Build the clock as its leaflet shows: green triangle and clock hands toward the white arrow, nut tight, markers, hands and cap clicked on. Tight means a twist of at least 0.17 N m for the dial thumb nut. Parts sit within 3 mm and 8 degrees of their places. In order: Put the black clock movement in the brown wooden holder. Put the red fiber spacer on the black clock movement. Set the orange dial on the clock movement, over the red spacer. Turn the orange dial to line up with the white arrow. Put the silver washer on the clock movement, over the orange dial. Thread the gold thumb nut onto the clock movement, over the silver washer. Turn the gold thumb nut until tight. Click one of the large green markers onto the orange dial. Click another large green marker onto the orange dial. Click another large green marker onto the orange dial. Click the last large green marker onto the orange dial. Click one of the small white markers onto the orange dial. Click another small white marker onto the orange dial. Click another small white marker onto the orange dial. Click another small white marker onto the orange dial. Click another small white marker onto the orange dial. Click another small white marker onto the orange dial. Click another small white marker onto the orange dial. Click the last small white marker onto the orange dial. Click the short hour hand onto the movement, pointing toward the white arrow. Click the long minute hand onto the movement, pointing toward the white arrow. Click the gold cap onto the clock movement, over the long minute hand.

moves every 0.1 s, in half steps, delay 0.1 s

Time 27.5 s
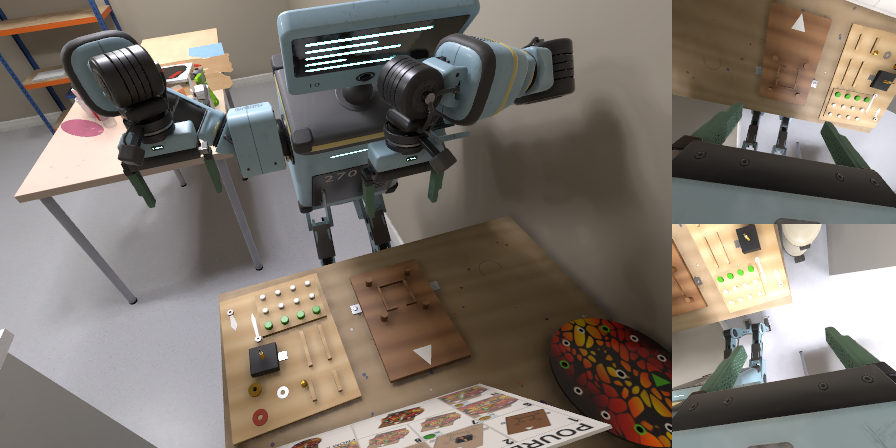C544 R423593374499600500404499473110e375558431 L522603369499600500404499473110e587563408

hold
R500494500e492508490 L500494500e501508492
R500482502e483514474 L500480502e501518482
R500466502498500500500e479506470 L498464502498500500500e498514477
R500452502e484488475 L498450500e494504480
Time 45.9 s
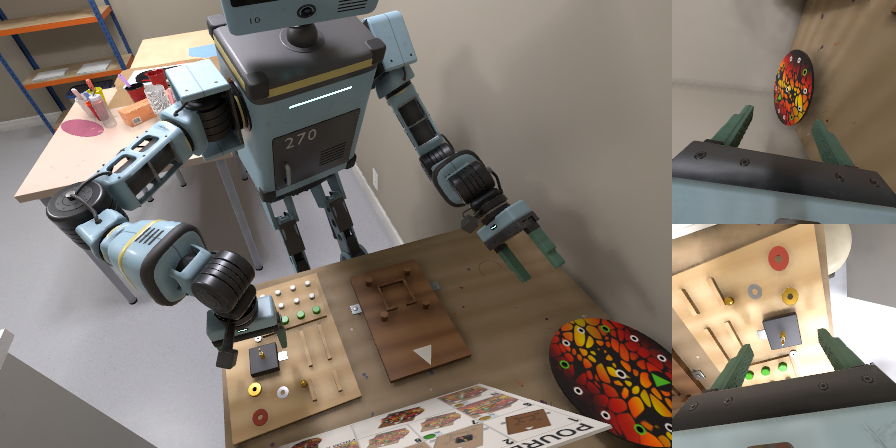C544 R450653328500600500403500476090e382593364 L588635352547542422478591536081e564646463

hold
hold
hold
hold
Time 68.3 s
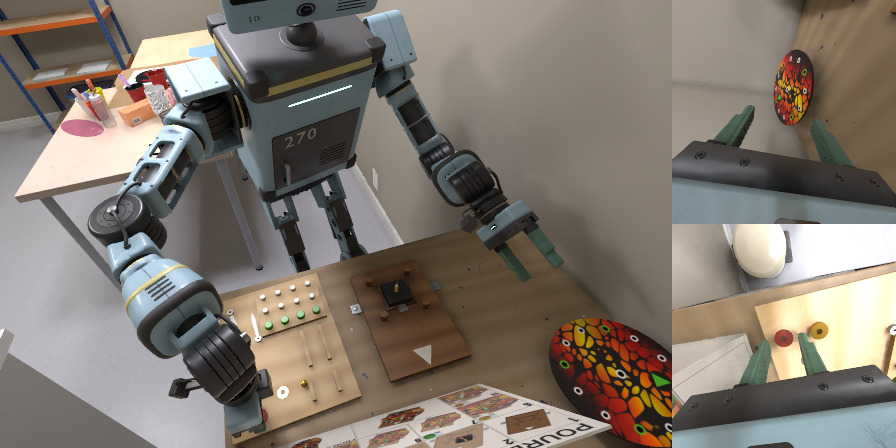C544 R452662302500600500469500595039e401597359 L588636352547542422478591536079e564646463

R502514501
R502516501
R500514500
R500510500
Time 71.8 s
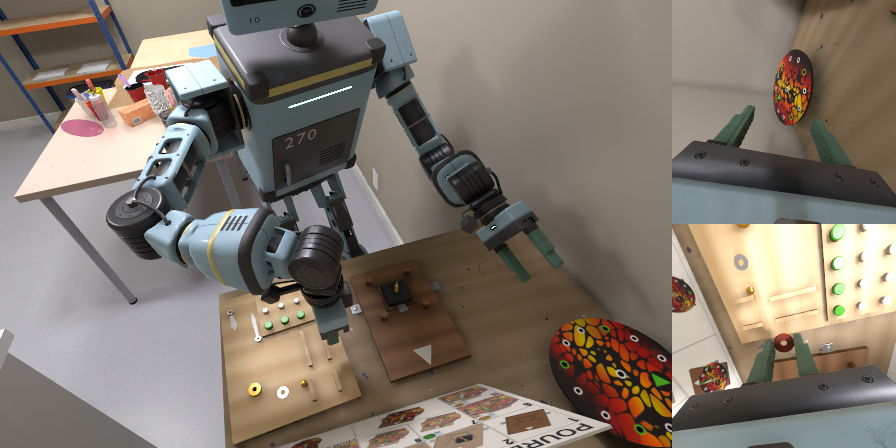C544 R488647334500600500469500595027e412593357 L588636352547542422478591536079e564646463

R597500588
R595500585
R592500582
R586502576
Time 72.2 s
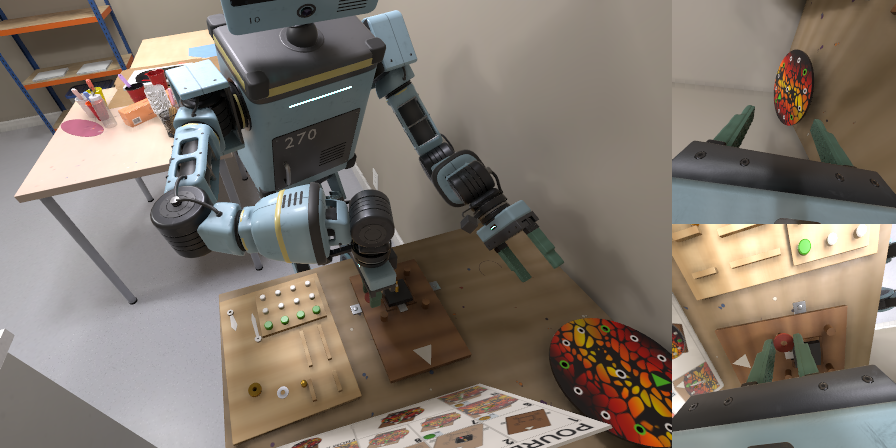C544 R509647353500600500469500595027e430594357 L588635352547542422478591536079e564646463

R564508559
R539514537
R516518515501500498500
R505516504
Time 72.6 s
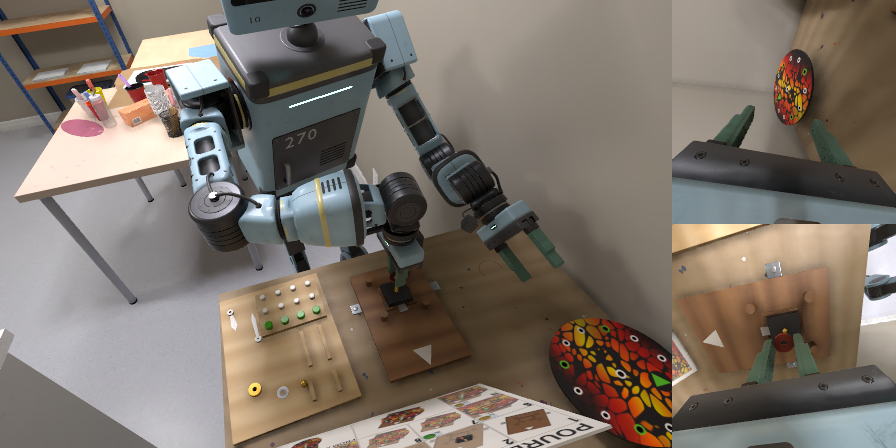C544 R521649364500600500469500595027e444596361 L588636352547542422478591536079e564646463

R500512500
R500506500
hold
hold
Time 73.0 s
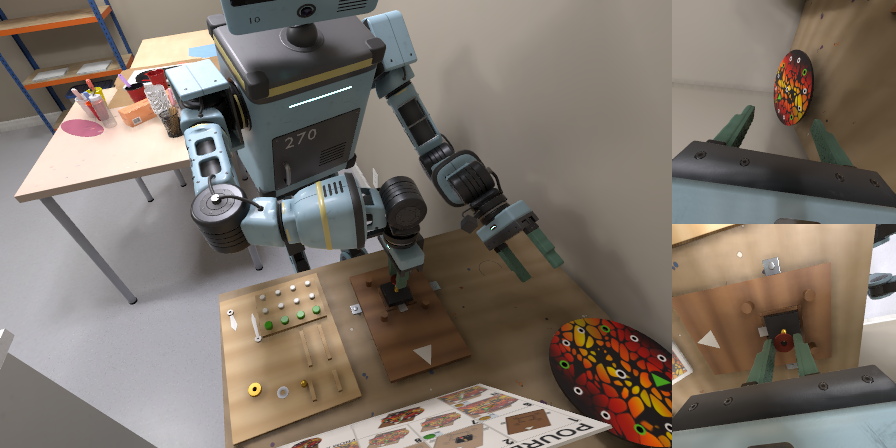C544 R521651364501600500469500595027e444597361 L588636352547542422478591536079e564646463

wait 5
R498502499
R499506498
R500514500
R500520500
R500522500
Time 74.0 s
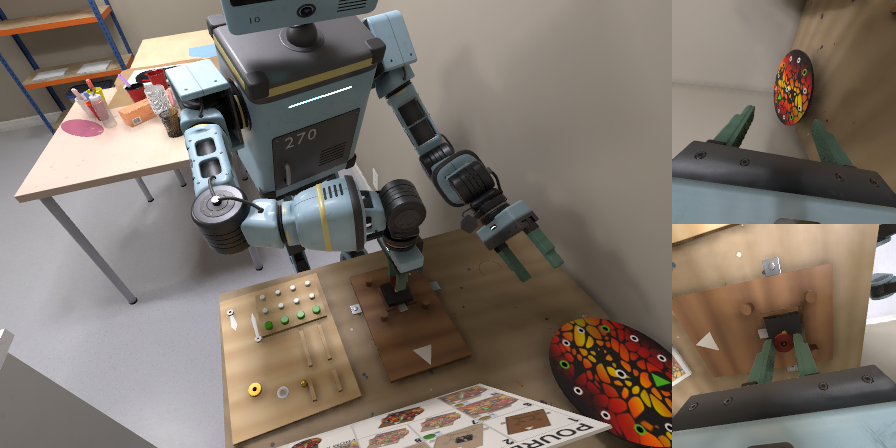C544 R521653364500600500469500595027e444598361 L588636352547542422478591536079e564646463

R500520500
R500516500
R500514500
hold
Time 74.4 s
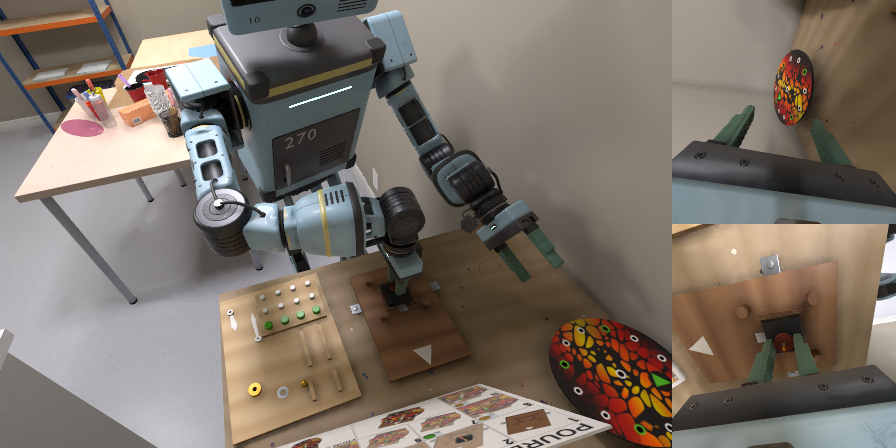C544 R521657364501600500469500595027e444600362 L588636352547542422478591536079e564646463

R500504500
hold
hold
R500508500 L514520481
R500516500 L528542463
